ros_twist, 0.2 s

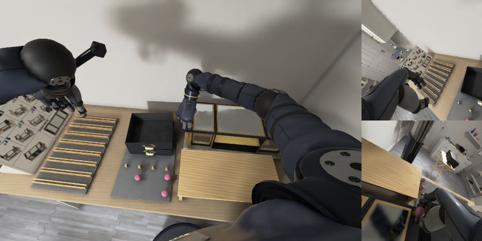R 520 -269 204, 7 -8 -99, -67 73 -11, 19, tips 14 30 124, 24 64 125, 6 65 125, -10 40 61, -21 40 55. L 530 101 475, 0 0 -100, -87 -50 0, 29, tips 15 -25 124, 24 -68 125, 7 -69 125, -10 -40 66, -21 -39 60. Base. Head -25 52. Camera 118 -32 826, 56 -26 -79, -43 -90 0

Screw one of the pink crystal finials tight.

right_twist: {linear: {x: -0.002, y: 0.000, z: -0.001}, angular: {x: -0.02, y: 0.00, z: -2.18}}
right_gripper: {position: 0.005}
right_thumb: {thumb_x: -0.001, thumb_y: -0.015, thumb_z: 0.010}
right_index: {index_x: 0.003, index_y: 0.005, index_z: 0.001}
right_middle: {middle_x: 0.002, middle_y: 0.012, middle_z: 0.007}
right_ring: {ring_x: 0.000, ring_y: 0.000, ring_z: -0.008}
right_little: {little_x: -0.003, little_y: -0.002, little_z: -0.007}
left_twist: {linear: {x: 0.000, y: 0.000, z: 0.000}, angular: {x: 0.00, y: 0.00, z: 0.00}}
left_gripper: {position: 0.029}
left_thumb: {thumb_x: 0.000, thumb_y: 0.000, thumb_z: 0.000}
left_index: {index_x: 0.000, index_y: 0.000, index_z: 0.000}
left_middle: {middle_x: 0.000, middle_y: 0.000, middle_z: 0.000}
left_ring: {ring_x: 0.000, ring_y: 0.000, ring_z: 0.000}
left_little: {little_x: 0.000, little_y: 0.000, little_z: 0.000}
cmd_vel: {linear: {x: 0.000, y: 0.000}, angular: {z: 0.00}}
head: {pan: 0.00, tilt: 0.00}
